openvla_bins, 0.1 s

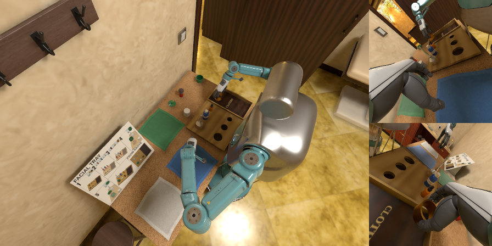R 256 -206 1376, -2 46 89, -71 62 -33, 53, tips 14 11 124, 21 79 125, 4 80 125. L 44 156 1116, -2 46 89, -15 88 -46, 70, tips 15 -4 125, 21 -89 126, 4 -90 125. Base. Camera 1223, 1 -46 -89

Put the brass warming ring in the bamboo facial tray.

135 140 123 128 124 120 102 128 128 128 128 128 128 128 128 128 128 128 128 128 128 128 187 128 128 128 128 128 128 128 128 128 128 128 128
